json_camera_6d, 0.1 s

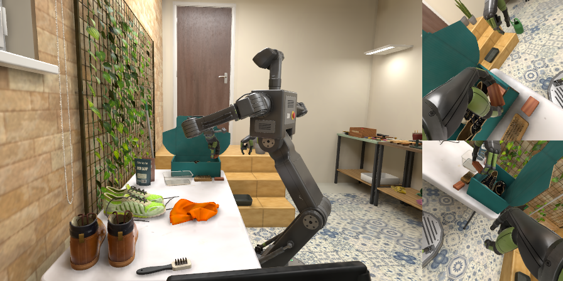R 249 87 1842, -1 100 4, -100 -1 -7, 14, tips 15 26 124, 15 68 125, 6 43 74, -10 40 66, -22 39 60. L 24 94 1672, -2 99 13, -36 11 -93, 55, tips 15 -10 124, 24 -80 125, 6 -81 125, -10 -42 56, -22 -42 51. Base. Camera 467, 2 -99 -13
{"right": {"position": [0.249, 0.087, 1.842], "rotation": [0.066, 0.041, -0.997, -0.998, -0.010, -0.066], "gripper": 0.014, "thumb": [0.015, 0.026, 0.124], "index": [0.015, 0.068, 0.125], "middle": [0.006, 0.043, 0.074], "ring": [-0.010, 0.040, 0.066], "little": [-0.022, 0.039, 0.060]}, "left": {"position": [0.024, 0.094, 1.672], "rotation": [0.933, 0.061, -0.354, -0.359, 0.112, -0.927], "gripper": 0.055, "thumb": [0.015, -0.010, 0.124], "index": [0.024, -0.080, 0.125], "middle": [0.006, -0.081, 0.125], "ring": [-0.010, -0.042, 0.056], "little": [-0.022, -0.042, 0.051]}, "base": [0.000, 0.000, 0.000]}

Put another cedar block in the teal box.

{"right": {"position": [0.249, 0.088, 1.842], "rotation": [0.066, 0.040, -0.997, -0.998, -0.010, -0.066], "gripper": 0.014, "thumb": [0.015, 0.026, 0.124], "index": [0.015, 0.068, 0.125], "middle": [0.006, 0.043, 0.075], "ring": [-0.010, 0.040, 0.066], "little": [-0.021, 0.039, 0.059]}, "left": {"position": [0.021, 0.091, 1.729], "rotation": [1.000, 0.020, -0.015, -0.018, 0.132, -0.991], "gripper": 0.041, "thumb": [0.016, -0.022, 0.123], "index": [0.024, -0.073, 0.124], "middle": [0.006, -0.075, 0.124], "ring": [-0.011, -0.042, 0.056], "little": [-0.021, -0.042, 0.052]}, "base": [0.000, 0.000, 0.000]}
